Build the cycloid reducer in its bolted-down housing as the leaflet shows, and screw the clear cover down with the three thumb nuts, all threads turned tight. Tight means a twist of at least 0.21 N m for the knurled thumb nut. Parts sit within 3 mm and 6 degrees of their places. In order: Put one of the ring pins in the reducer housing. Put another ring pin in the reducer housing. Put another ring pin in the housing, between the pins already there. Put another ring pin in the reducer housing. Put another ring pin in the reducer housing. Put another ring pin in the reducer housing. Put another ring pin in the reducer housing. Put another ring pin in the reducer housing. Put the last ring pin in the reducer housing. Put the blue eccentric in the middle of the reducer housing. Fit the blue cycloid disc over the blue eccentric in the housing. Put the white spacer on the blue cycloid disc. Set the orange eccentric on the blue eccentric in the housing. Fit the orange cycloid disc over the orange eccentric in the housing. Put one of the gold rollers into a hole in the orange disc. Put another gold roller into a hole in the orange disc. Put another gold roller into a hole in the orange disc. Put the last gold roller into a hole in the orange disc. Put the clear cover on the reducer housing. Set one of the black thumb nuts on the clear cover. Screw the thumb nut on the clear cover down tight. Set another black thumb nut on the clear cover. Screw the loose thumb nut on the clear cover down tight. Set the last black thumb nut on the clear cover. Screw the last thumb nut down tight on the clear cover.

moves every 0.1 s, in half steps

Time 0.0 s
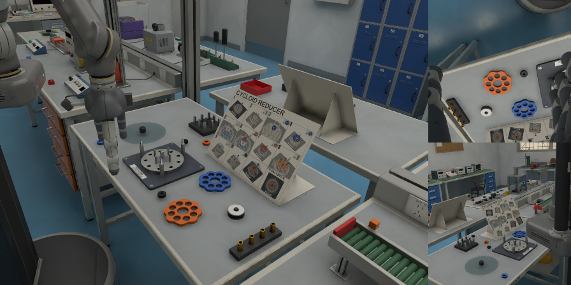C529 R433616443500600500473500596152t500408676i530590678m500590678r470590678e375475478

hold
R499494508
R497484519498498501500
R491466543500494503500
R487446568499492506500
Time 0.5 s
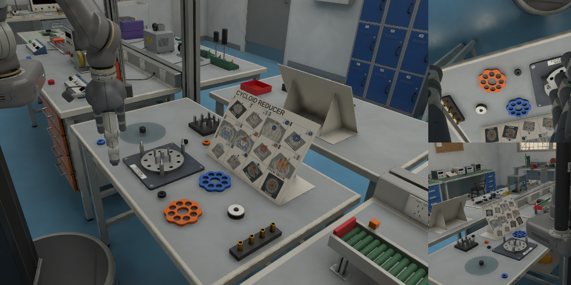C529 R432611449499600500470500596152t500408676i530590678m500590678r470590678e372473482

R479426593497490507500
R477414614499486508500
R475406625497484510500
R475406628498484511500
R474406630498486511500
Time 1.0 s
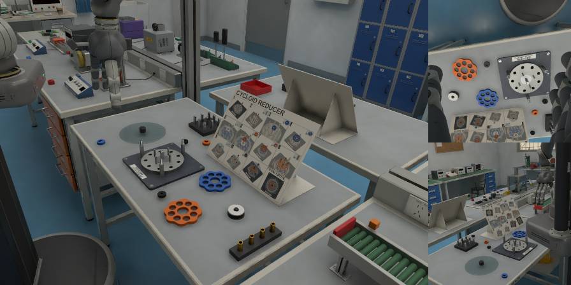C529 R425586481492600496458501591152t500408676i530590678m500590678r470590678e351463498

R474406630498486511500
R475404628498484511500
R476406629496484512500
R476416629495486511500
R474430630497486510500
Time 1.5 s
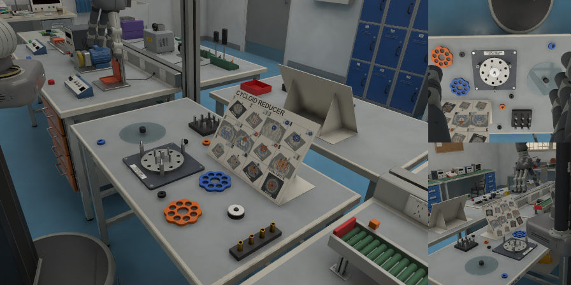C529 R418562516486598489446502584152t500408676i530590678m500590678r470590678e336462506

R474450630497486510500
R476470629495484511500
R477486631495484511500
R476496629497486510500
R475500618499488508500
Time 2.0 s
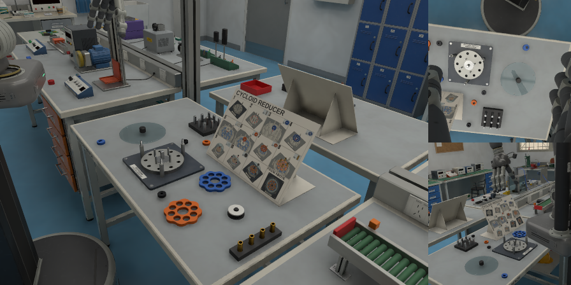C529 R410556551480596482434501575152t500408676i530590678m500590678r470590678e343462509

R477502599497488507500
R484502572498490504500
R492500547500494503500
R494500523
hold
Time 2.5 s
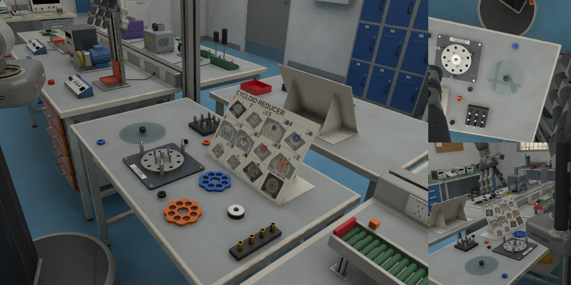C529 R407556565479595478430501571152t500408676i530590678m500590678r470590678e353464513

R500500500
hold
hold
R505496494
R512488482500502500500
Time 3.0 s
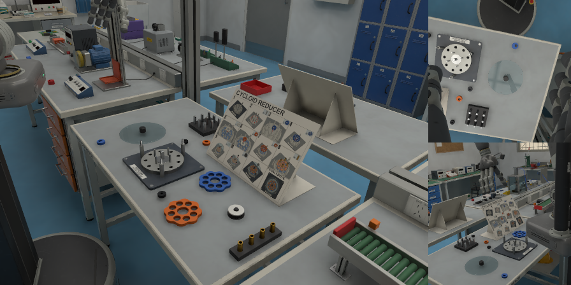C529 R408555564479595479430500571152t500408676i530590678m500590678r470590678e353464513

R527488462500506500500
R544494440500508500500
R559500420500510500500
R570500402500512500500
R576500393500512500500
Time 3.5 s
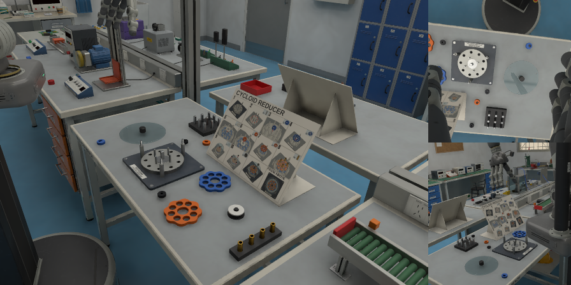C529 R422554544477596482437500577152t500408676i530590678m500590678r470590678e354464510

R577500390500514500500
R578500392498514501500
R578500392497514500500
R580502391499514498500
R578500392499512498500e556520468
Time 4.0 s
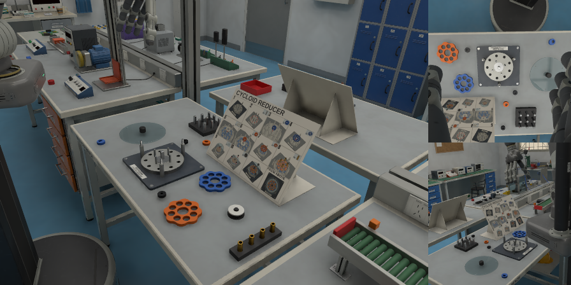C529 R444554514474595485448499585152t500408676i530590678m500590678r470590678e366468505

R578500392499512498500
R578500392499514498500
R576502393499514498500
R576500393499512498500
R570500402499512498500
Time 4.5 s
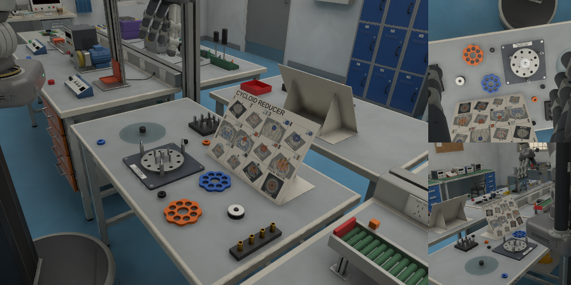C529 R465554485472595489459499591152t500408676i530590678m500590678r470590678e384477495

R560502414499510498500
R544502437499506498500
R527500462497504500500
R515498482
hold
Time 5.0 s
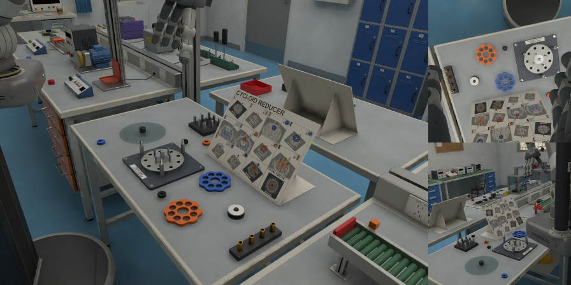C529 R474554472472595489464500593152t500408676i530590678m500590678r470590678e396486490

hold
hold
hold
R500502500
R500510500e499512498
R500526500e499528498
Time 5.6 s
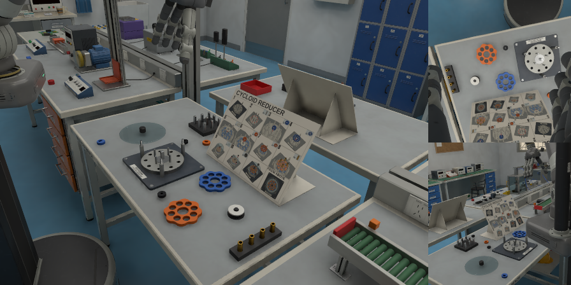C529 R474555472472595489463500593152t500408676i530590678m500590678r470590678e396487490

R500540500e499538498
R501550502e499540498
R498548501e500540500
R498542501e498540501
R500538500e500540500
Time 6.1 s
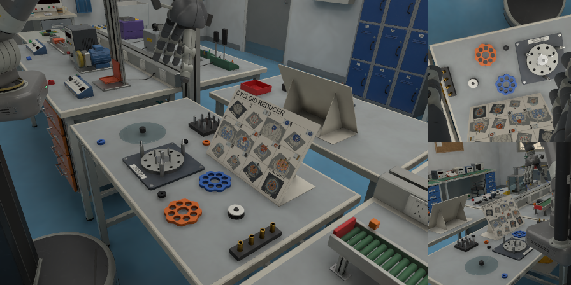C529 R474568472472595489463500593152t500408676i530590678m500590678r470590678e395498490

R500538500e500540500
R500534500e500540500
R500518500e500532500
R500504500e500514500
Re500502500
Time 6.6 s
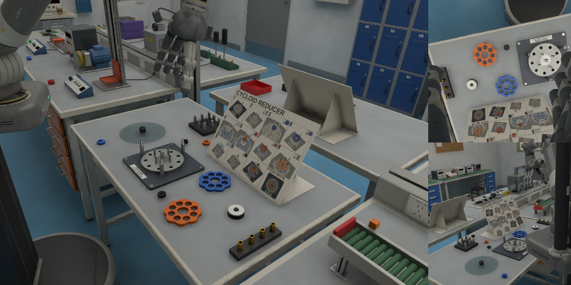C529 R474574472472595489463500593152t500408676i530590678m500590678r470590678e395506490

hold
hold
hold
B501500504
B505500515
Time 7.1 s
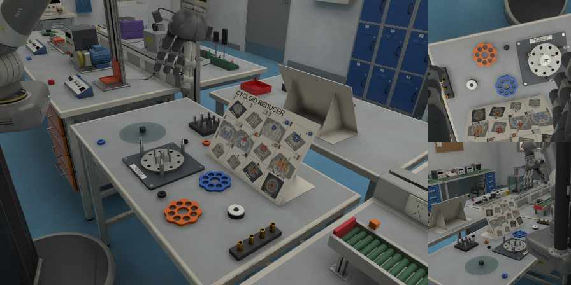C529 R475574473472595489463500593152t500408676i530590678m500590678r470590678e396506490

B510500529
R503500505500500500500 B514501543
R502500506 B518501555
B521501563
B523501568
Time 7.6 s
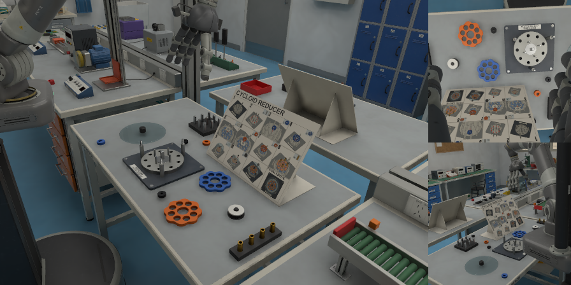C529 R485574504474595485448500585152t500408676i530590678m500590678r470590678e404506506

R501502502 B523502572
B523502572
B523502567
B521501560
B517501551
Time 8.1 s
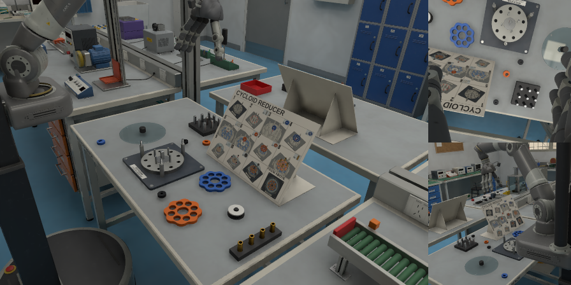C529 R489574552479595478427500569152t500408676i530590678m500590678r470590678e411506534

B513501540
R498498497 B509500527
B504500513
R501500494 B501500512
B500500524
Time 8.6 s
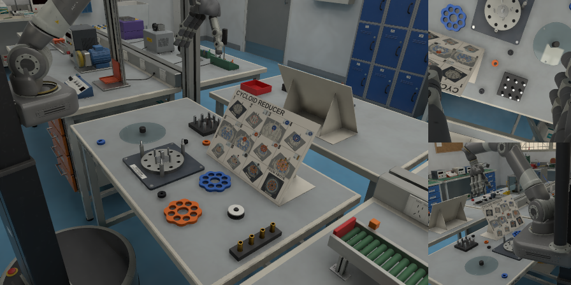C529 R488574569482595476421500561152t500408676i530590678m500590678r470590678e411506543

B500500541
R497500507 B500500550
B500500548
B499500536
B499500518
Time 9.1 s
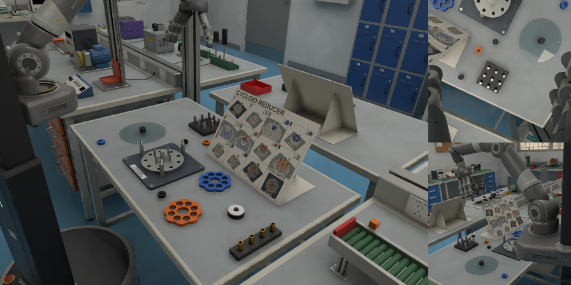C529 R476574592486595474412500548152t500408676i530590678m500590678r470590678e405506554

hold
R502500496
R502500499
hold
hold
hold
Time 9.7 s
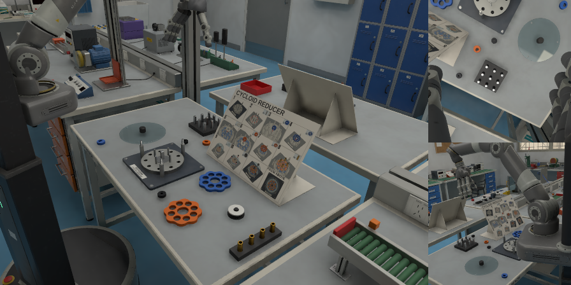C529 R476574592486595474412500547152t500408676i530590678m500590678r470590678e405506555

Ri500501499r500501499
Ri500509496r500509496
Ri500517491r500517491
Ri500527485r500527485
Ri500521487r500521487
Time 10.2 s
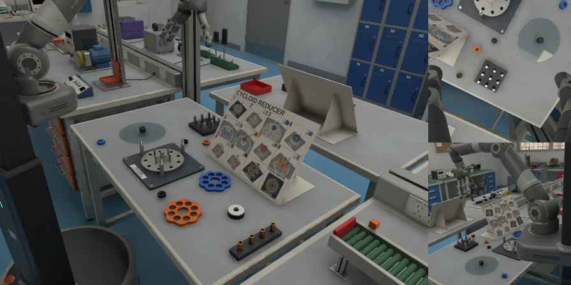C529 R476574592486595474412500547152t500407676i530612667m500590678r470612667e405506555

Ri500516489r500516489
Ri500509492r500509492
hold
hold
Rt500507500m500494500
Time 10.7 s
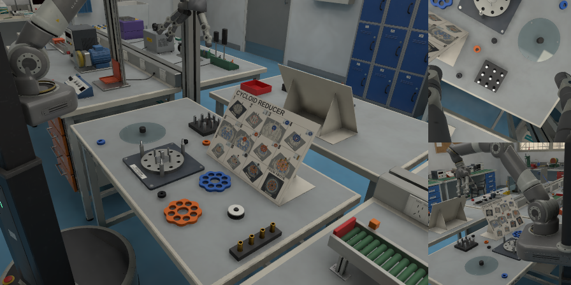C529 R476574592486595474412500547152t500408676i530624657m500590678r470624657e405506555

Rt500512500m500488500
R503500500t500511500m500489500
R503500500502498499500t500509499m500490499
R504500499t500508499m500489499
R504498499504498499500t500507500m500489500
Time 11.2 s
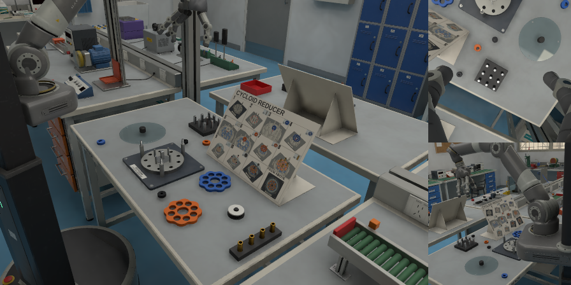C529 R477574592486596475411500546124t500423676i530624657m500571678r470624657e405506554

R506500501504498499500t500507500m500488500
R507500500503498498500t500507500m500487500
R508500501503496498500t500507500m500488500
R508498501504496499500t500508499m500488500
R511500502506496498500t500508499m500488500
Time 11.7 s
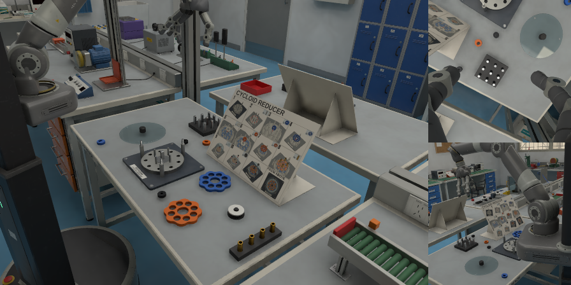C529 R479574593488597478410499544096t500434676i530624657m500553678r470624657e405506553

R513500501506496498500t500509500m500488500
R511498502506494498500t500509500m500488500
R511498502508494497500t500510500m500488500
R514500502508494497500t500510500m500488500
R516502501508494497500t500510500m500488500
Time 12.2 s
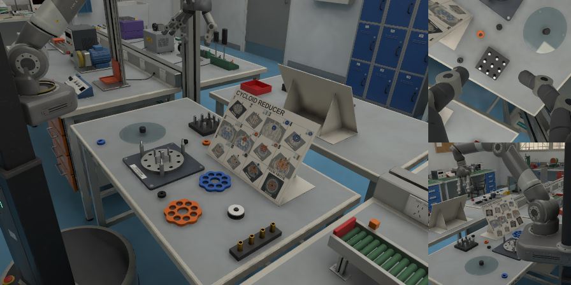C529 R483574594491598484408498539066t500446676i530624657m500535678r470624657e406506551

R517510503509494499500t500512500m500488500
R517522503509492499500t500512500m500489500
R517542500510492498500t500512500m500495500
R516562501510494498500t500512500m500496500
R516580501509494499500t500512500
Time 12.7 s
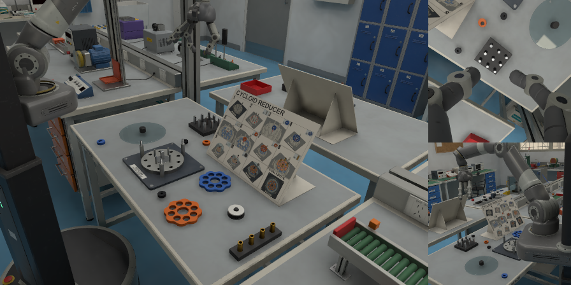C529 R487585594493599492405496532038t500463676i530624657m500524678r470624657e408507548

R514592502508494497500t500512500
R511598502508494497500t500501500m500498500
R510596500506496498500t500506498i500497503m500489496r500497503
R510596500506496498500t500504500i500501500m500501500r500501500
R510596500506496498500t500505500m500503501
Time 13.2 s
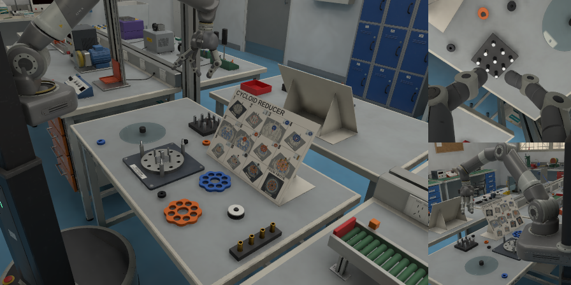C529 R491612595494600497404495528024t500472675i530624657m500519677r470624657e414512547

R507596500506496498500t500504501i500501499r500501499
R506596501506496498500t500503499i500499501m500495498r500499501
R506596501t500509497i500494505m500484494r500494505
R506596501504498499500t500501500i500500499m500501500r500500499
R504596499i500501499r500501499
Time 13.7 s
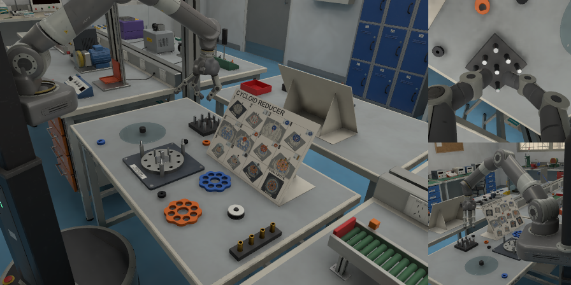C529 R492639596494600500403494525015t500478675i530622659m500515676r470622659e423522547

R503594498
R502586499
R500572500502498499500
R500548500
R500528500
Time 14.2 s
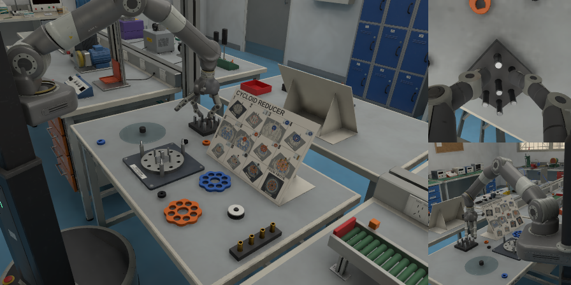C529 R493658595494600501403494524023t500476676i530624657m500522678r470624657e429532549

R500512500
hold
hold
R499504498
R497510500
R497520500
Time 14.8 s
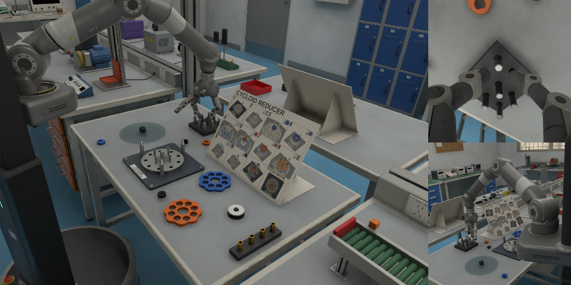C529 R493660595495600501403494524023t500476676i530624657m500522678r470624657e430534549

R497526500500500497500
R499530498
R500528500
R500522500
R500512500
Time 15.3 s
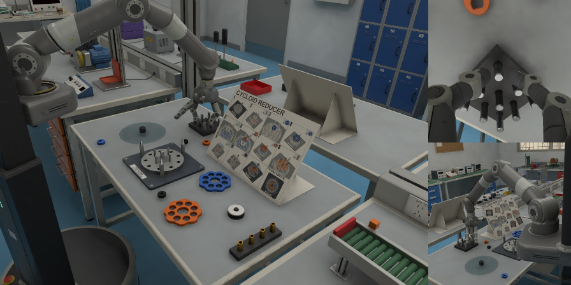C529 R492667595496600501403495524023t500476676i530624657m500522678r470624657e431537550

R500504500
hold
Rt500504500m500497500
Rm500496500
Rt500505500
Rt500505500m500496500
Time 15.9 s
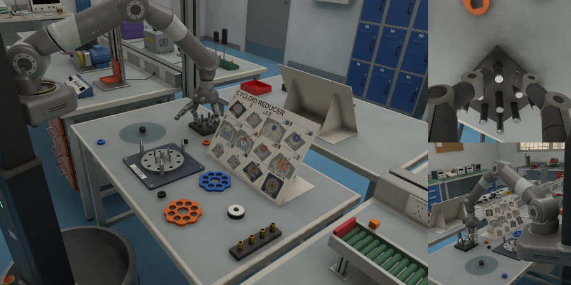C529 R492668595496600501403496524017t500479676i530624657m500519678r470624657e432537550

Rt500504500m500496500
Rt500505500m500496500
Rt500501500m500499500
Rt500504498i500498502m500494497r500498502
Rt500508496i500493506m500487494r500493506
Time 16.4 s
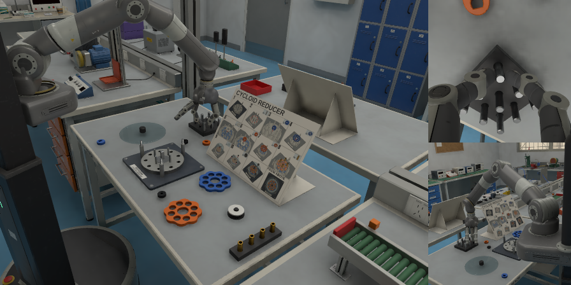C529 R492667595496600501403496524011t500482676i530624657m500517678r470624657e432537550

Rt500511496i500493506m500483493r500493506
Rt500510496i500492506r500492506
Ri500492506r500492506
Ri500492506r500492506
Rt500510496i500492505r500492505
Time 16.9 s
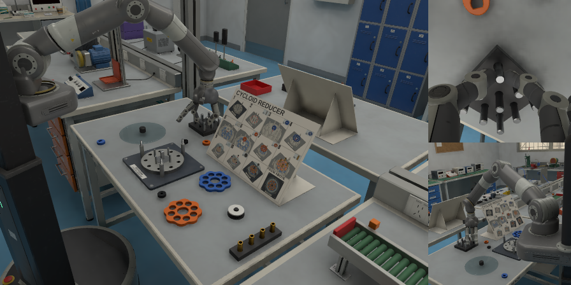C529 R492668595496600501403496524009t500483675i530613667m500515677r470613667e432537550

Ri500492505r500492505
R500498500i500492505r500492505
R500490500i500492505r500492505
R500478500
R500456500
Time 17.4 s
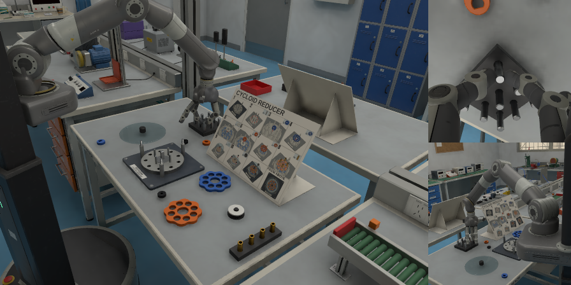C529 R493665595496600501403496524009t500483675i530601674m500515677r470601674e431536549

R499438498
R498422497500502500500
R494420492500506503500
R484432477500514503500
R472452456500522500500
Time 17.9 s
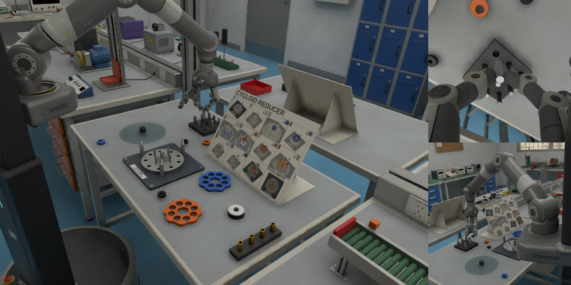C529 R491646593496600502404495529008t500483675i530600675m500515677r470600675e424524546

R456472431500536500500
R442486411500546503500
R433496398500552503500
R430498393500556500500
R429498391500558500500
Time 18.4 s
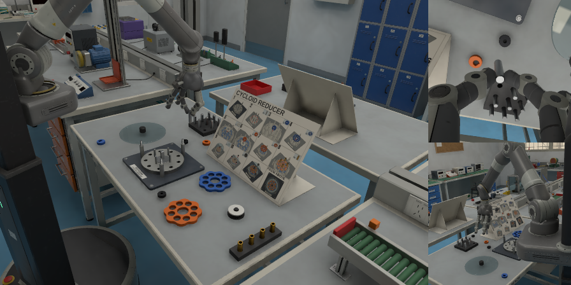C529 R475643568497600504426496567008t500483675i530600675m500515677r470600675e411506534

R429500391500558503500
R429500391500558503500
R429500391498558501500
R428498390498558501500
R428500394500556503500
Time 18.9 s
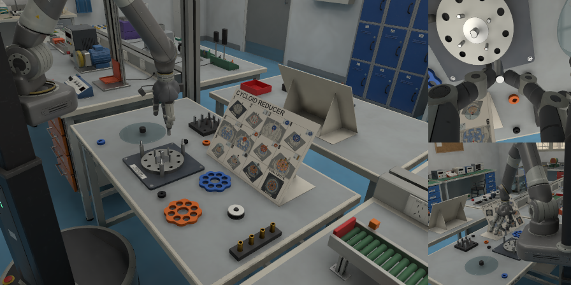C529 R456643538500600505473495596008t500483675i530600675m500515677r470600675e397495525

R434500399500552503500
R441500409498546501500
R453504430498536501500
R467512453498526501500
R484528474498514501500
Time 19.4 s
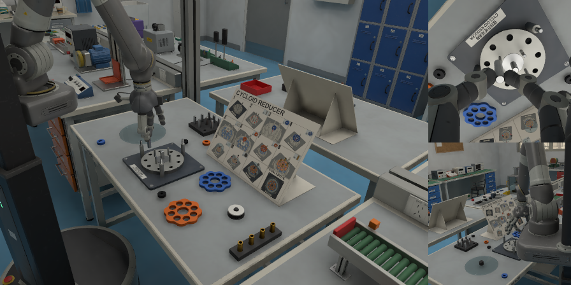C529 R442644516501600505513495599008t500483675i530600675m500515677r470600675e389491518

R494546492
R500558497
R502560499500500500500
R500546500
R498528501
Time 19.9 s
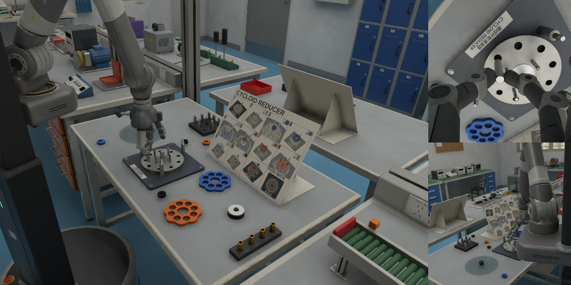C529 R441658515501600505515495599008t500483675i530600675m500515677r470600675e401498516

R498512501
hold
hold
R498500501
R498504501502500499500
R497506500503500498500
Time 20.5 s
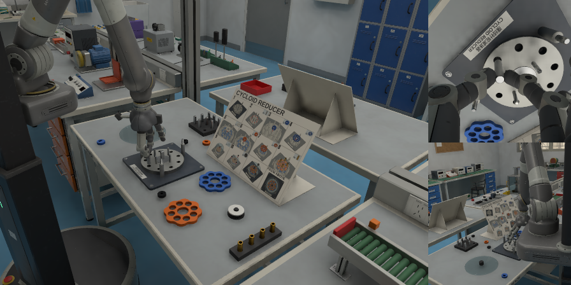C529 R441660515501600505515495599008t500483675i530600675m500515677r470600675e403499515

R498508497503500498500
R499508498
R498508501
R501508502
R500508500
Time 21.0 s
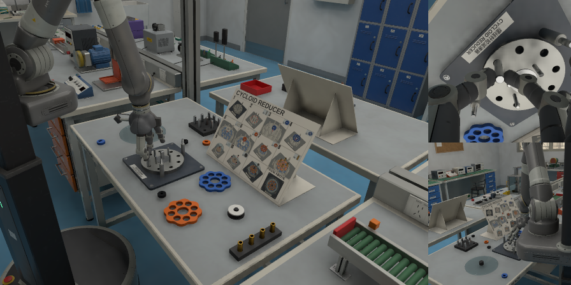C529 R440662515502600506515493599008t500483675i530600675m500515677r470600675e404501512

R500508500
R500510500
R500510500
R500508500
R500508500t500508497m500488496
